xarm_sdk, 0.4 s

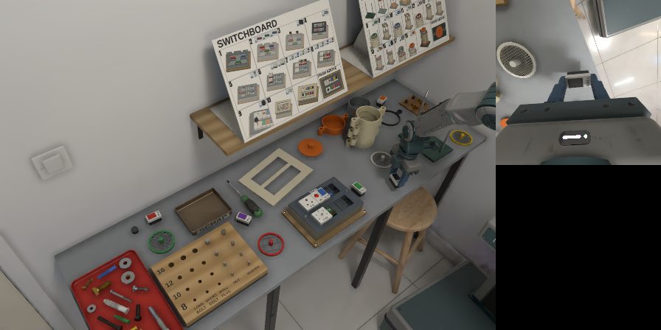R 213 -431 68, 1 0 -100, 24 97 0, 46. Base. Camera 1140 153 1182, -33 -59 -74, -87 49 0
arm.set_servo_cartesian([212.6, -430.7, 68.0, -180.0, 0.7, 166.2])
arm.set_gripper_position(355)
base.move(0.0, 0.0, 0.0)

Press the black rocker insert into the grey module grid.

arm.set_servo_cartesian([294.8, -458.3, 106.9, -180.1, 0.2, 174.5])
arm.set_gripper_position(277)
base.move(0.1, 0.0, 0.0)
